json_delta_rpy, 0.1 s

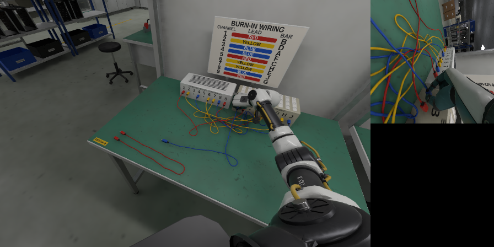R 558 -602 876, 41 -44 -80, 74 67 0, 1, tips 18 36 123, 18 58 125, 7 45 62, -10 43 56, -22 41 51. Base. Head -25 44. Camera 86 -40 1435, 62 -30 -73, -42 -91 2

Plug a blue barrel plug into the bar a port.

{"arm": {"position": {"x": 0.6, "y": -1.2, "z": 0.0}, "rotation": {"roll": 0.0, "pitch": 0.0, "yaw": 1.5}, "thumb": {"thumb_x": 0.0, "thumb_y": 1.0, "thumb_z": -1.0}, "index": {"index_x": 0.0, "index_y": -2.0, "index_z": -1.0}}}
